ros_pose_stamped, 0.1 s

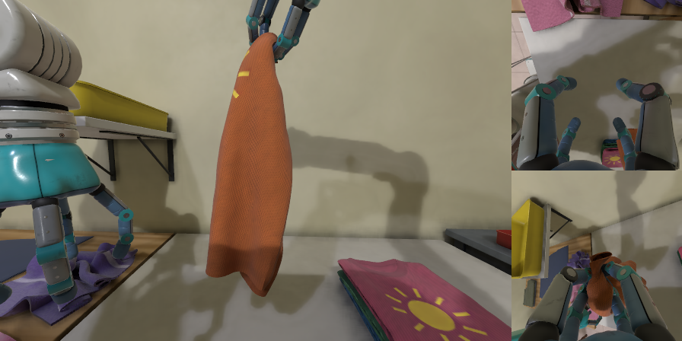R 495 8 454, 58 41 -70, -62 -34 -71, 7, tips 0 -8 122, 11 0 123, 0 13 121, -6 0 121. L 347 211 180, 5 -7 -100, 70 71 -1, 73, tips 0 43 123, 44 0 124, 0 -43 123, -44 0 124. Base. Head 3 6. Camera 169 5 299, 99 5 -10, 5 -100 0
right_pose: {position: {x: 0.4949, y: 0.0082, z: 0.4544}, orientation: {x: -0.803, y: 0.456, z: -0.164, w: 0.348}}
right_gripper: {position: 0.0072}
right_thumb: {thumb_x: 0.0000, thumb_y: -0.0076, thumb_z: 0.1221}
right_index: {index_x: 0.0114, index_y: 0.0000, index_z: 0.1226}
right_middle: {middle_x: 0.0000, middle_y: 0.0129, middle_z: 0.1213}
right_ring: {ring_x: -0.0063, ring_y: 0.0000, ring_z: 0.1212}
left_pose: {position: {x: 0.3474, y: 0.2110, z: 0.1799}, orientation: {x: 0.380, y: 0.924, z: -0.023, w: 0.036}}
left_gripper: {position: 0.0727}
left_thumb: {thumb_x: 0.0000, thumb_y: 0.0427, thumb_z: 0.1231}
left_index: {index_x: 0.0437, index_y: 0.0000, index_z: 0.1236}
left_middle: {middle_x: 0.0000, middle_y: -0.0434, middle_z: 0.1233}
left_ring: {ring_x: -0.0439, ring_y: 0.0000, ring_z: 0.1236}
base: {forward: 0.0000, left: 0.0000, turn_left: 0.000}
head: {pan: 0.052, tilt: 0.100}

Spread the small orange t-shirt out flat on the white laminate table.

right_pose: {position: {x: 0.4923, y: 0.0077, z: 0.4550}, orientation: {x: -0.815, y: 0.432, z: -0.160, w: 0.351}}
right_gripper: {position: 0.0000}
right_thumb: {thumb_x: 0.0000, thumb_y: 0.0165, thumb_z: 0.1032}
right_index: {index_x: -0.0247, index_y: 0.0000, index_z: 0.0918}
right_middle: {middle_x: 0.0000, middle_y: -0.0184, middle_z: 0.0963}
right_ring: {ring_x: 0.0251, ring_y: 0.0000, ring_z: 0.0926}
left_pose: {position: {x: 0.3484, y: 0.2110, z: 0.1822}, orientation: {x: 0.375, y: 0.925, z: -0.044, w: 0.051}}
left_thumb: {thumb_x: 0.0000, thumb_y: 0.0434, thumb_z: 0.1234}
left_index: {index_x: 0.0438, index_y: 0.0000, index_z: 0.1235}
left_middle: {middle_x: 0.0000, middle_y: -0.0431, middle_z: 0.1232}
left_ring: {ring_x: -0.0436, ring_y: 0.0000, ring_z: 0.1236}
head: {pan: 0.052, tilt: 0.102}
